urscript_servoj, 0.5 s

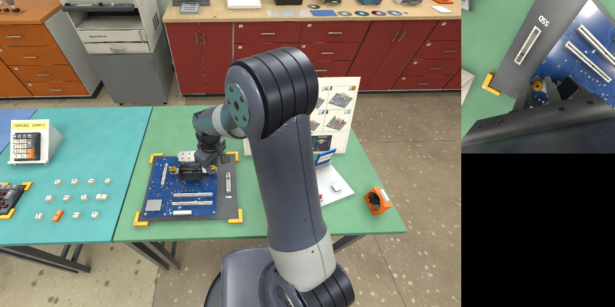R joints -29 40 91 1 50 155, 444 219 58, -1 0 -100, -81 58 1, 29. Torso joints 510. Base. Head 0 52. Camera 16 154 688, 62 0 -79, 0 -100 0
servoj([-0.5136, 0.6924, 1.5932, 0.0111, 0.8641, 2.7012])
rq_move(187)
set_torso([0.510])
set_base([0.000, 0.000, 0.0000])
set_head([-0.0021, 0.9072])

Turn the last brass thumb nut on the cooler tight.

servoj([-0.5132, 0.6948, 1.5893, 0.0135, 0.8680, 1.6018])
set_base([0.000, 0.000, -0.0005])
